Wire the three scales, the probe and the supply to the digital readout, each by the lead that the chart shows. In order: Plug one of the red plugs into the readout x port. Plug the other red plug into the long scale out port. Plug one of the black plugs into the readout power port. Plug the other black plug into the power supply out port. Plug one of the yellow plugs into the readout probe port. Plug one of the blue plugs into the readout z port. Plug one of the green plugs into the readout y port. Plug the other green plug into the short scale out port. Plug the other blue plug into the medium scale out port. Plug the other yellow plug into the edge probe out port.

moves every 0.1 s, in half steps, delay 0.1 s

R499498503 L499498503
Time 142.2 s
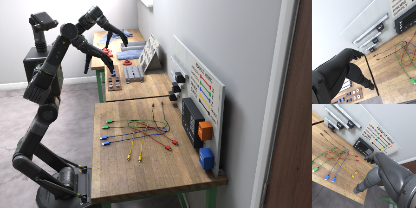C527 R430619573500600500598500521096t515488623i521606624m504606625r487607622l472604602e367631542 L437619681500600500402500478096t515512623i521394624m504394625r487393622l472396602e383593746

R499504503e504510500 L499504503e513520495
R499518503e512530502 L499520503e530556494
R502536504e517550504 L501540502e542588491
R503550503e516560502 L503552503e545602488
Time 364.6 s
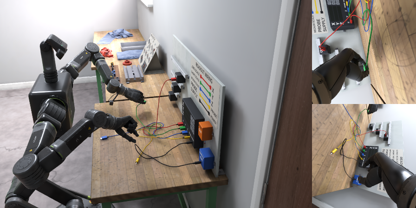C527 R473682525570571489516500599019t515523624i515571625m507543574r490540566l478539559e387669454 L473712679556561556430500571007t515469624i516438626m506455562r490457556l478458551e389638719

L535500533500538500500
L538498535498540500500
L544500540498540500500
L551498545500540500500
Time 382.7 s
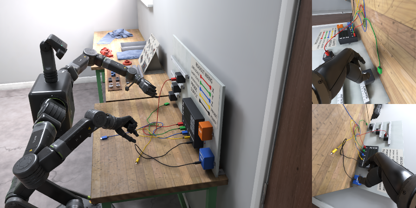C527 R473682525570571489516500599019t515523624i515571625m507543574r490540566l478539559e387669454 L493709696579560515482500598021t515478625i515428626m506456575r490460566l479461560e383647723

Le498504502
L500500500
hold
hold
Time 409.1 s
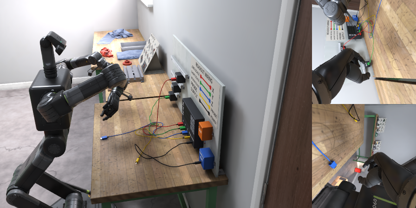C527 R424696598428561468541500409019t515523624i515571625m507543574r490540566l478539559e449628569 L437682701562570536450500586020t515478624i515429625m507456574r490459566l479461560e331668736

R500568498e517564505
R498550498e512554500
R498526498
hold
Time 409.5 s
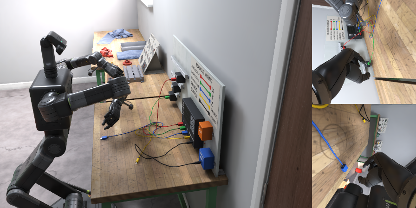C527 R424710598428561468540500409019t515523624i515571625m507543574r490540566l478539559e453641569 L438682701562570536450500586020t515478624i515429625m507456574r490459566l479461560e331668736

hold
hold
hold
R500520498
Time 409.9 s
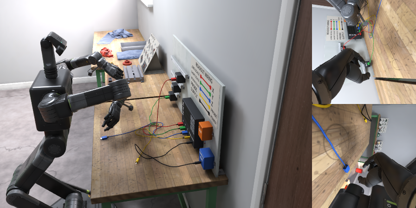C527 R424711598428562468541500409019t515523624i515571625m507543574r490540566l478539559e454643569 L438682701562570536450500586020t515478624i515429625m507456574r490459566l479461560e331668736

R500542498
R500556498e505552505
R500554498e504558501
R501546496e502548500
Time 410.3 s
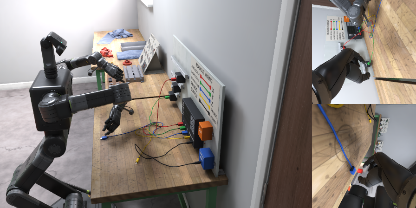C527 R424720598428561468541500409019t515523624i515571625m507543574r490540566l478539559e454649570 L438682701562570536450500586020t515478624i515429625m507456574r490459566l479461560e331668736

R500536498e499530504
R500526498e499520504
R500514498
R500506498
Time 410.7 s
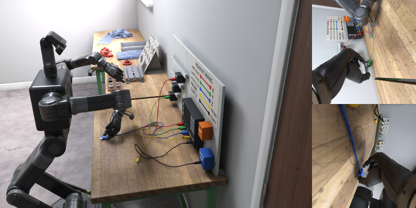C527 R424727598428561468540500409019t515523624i515571625m507543574r490540566l478539559e454656570 L438682700561570536450500586020t515478624i515429625m507456574r490459566l479461560e331668736

hold
hold
Rt500504501i500495500
hold
Rt500504500i500495500
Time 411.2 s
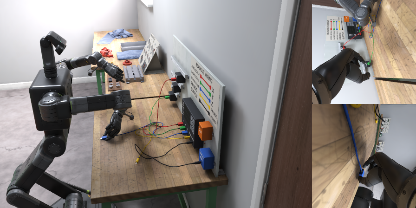C527 R424727598428562468540500409016t515525624i515569626m507543574r490540566l478539559e454657570 L438682701561570536450500586020t515478624i515429625m507456574r490459566l479461560e331668736

Rt500506500i500494500
Rt500506500i500495500
Ri500494500
R498500498t501503499i501496499
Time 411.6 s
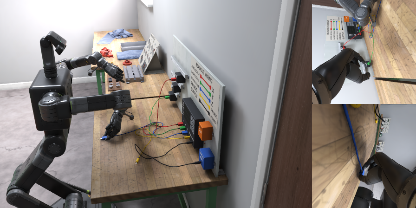C527 R424727598428562468540500409009t515530625i515564626m507543574r490540566l478539559e454657570 L438682701561570536450500586020t515478624i515429625m507456574r490459566l479461560e331668736

Rt501510497i502489497m500500498r500500498l501500499
Rt502517494i503483494m500500497r500500497l501500497
Rt502519493i503481493m500500497
Rt502519494i503480493m500500497r500500497
Rm500500497r500500497l501501498
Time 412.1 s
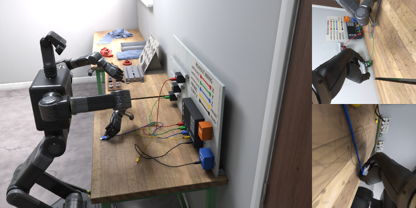C527 R424727598428562468541500409007t515531624i515563626m507543571r490540563l479539557e454657570 L438682700562570536450500586020t515478624i515429625m507456574r490459566l479461560e331668736

Rm500500497l501501498
Rm500500497r500500497l500500498
Rm500500497l500500498
R500496498t503522493i504478492m500500497r500501497l500500498
R500486498t503524491i505476490m500500497l500501498
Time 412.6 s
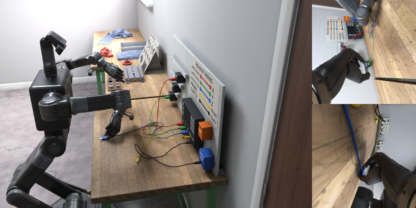C527 R424727598428562468541500409007t515531624i515562626m507544567r490540559l479540554e454657570 L438682701562570536450500586020t515478624i515429625m507456574r490459566l479461560e331668736

R502470498
R505454505500496500500i500475489m500501498r499501498l500501499
R510448512500488500500t508523492i491477490l500501499e492452521
R520450524500476500500t513520493i491477489r500501499e479432551
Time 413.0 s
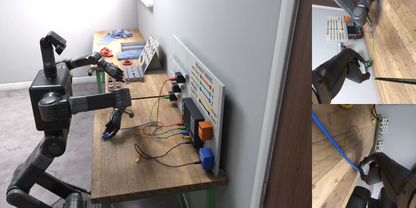C527 R425722598428562467541500409001t509535623i530558625m507544564r490541557l479541552e454654570 L438682700562570536450500586020t515478624i515429625m507456574r490459566l479461560e331668736

R529460531500466500500t515521493i495475489r500502499e468430569
R532470538500462500500t514523491i502476490e461442572
R532480536500462500500t505525491i504477491e462460566
R532486536500462500500t501525490i498475489e463472559
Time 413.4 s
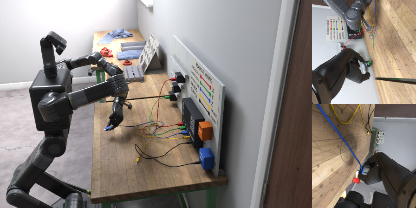C527 R430714604437562453559500420007t520531625i522561626m507545563r490543556l478542551e449641582 L438682701562570536450500586020t515478624i515429625m507456574r490459566l479461560e331668736

R534486536500460500500t503525491i494474488e464478553
R532486536500460500500t505525490i500476489e465482549
R530486536500462500500
R529486533500464500500
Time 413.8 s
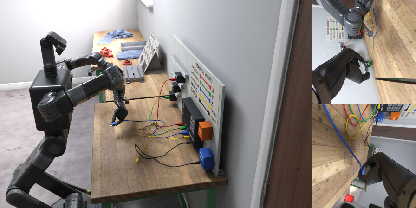C527 R437711611452561437579500439007t519531625i517562626m507545563r490543556l478542551e442636592 L438682701561570536450500586020t515478624i515429625m507456574r490459566l479461560e331668736

R519490520500476498500t502525491i501476490
hold
Rt501524491i498475489
Rt504525491i494474488
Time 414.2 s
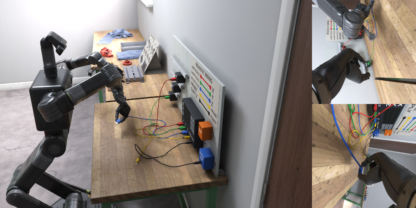C527 R442709616464561430589499454006t518531624i527561626m507545563r490543556l478542551e439635596 L438682701562570536450500586020t515478624i515429625m507456574r490459566l479461560e331668736

R500498498t508524491
Ri499475489
Ri504478491
Rt499525491i504479492
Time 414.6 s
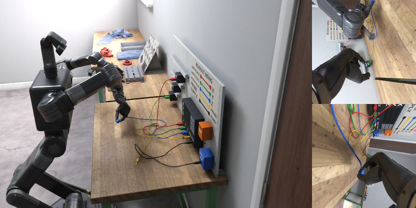C527 R442709616464561430588499453007t523531625i515561625m507545563r490543556l478542551e439635596 L438682700562570536450500586020t515478624i515429625m507456574r490459566l479461560e331668736

hold
Rt496524491i504478491
hold
hold
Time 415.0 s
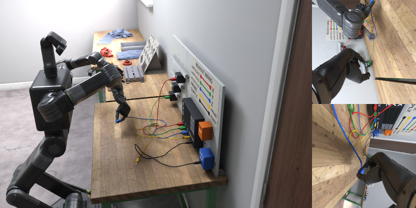C527 R442709616464561430588499453006t524532624i516562626m507545563r490543556l478542551e439635596 L438682701562570536450500586020t515478624i515429625m507456574r490459566l479461560e331668736

Rt496524491i504477490
hold
hold
hold
